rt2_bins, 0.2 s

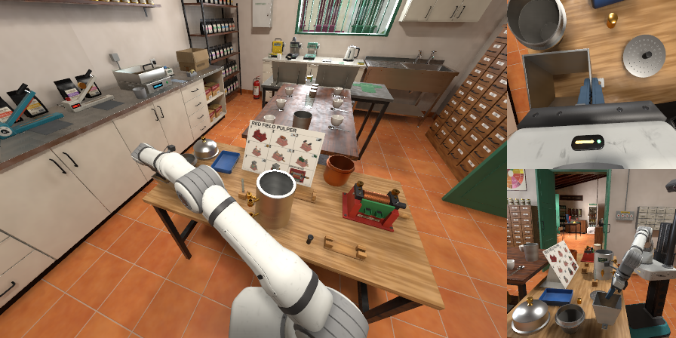R 608 537 122, 38 -17 -91, -41 -91 0, 3. Base. Camera 8 152 719, 75 2 -66, 2 -100 0

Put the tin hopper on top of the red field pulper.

0 128 128 128 128 128 128 255 128 128 128
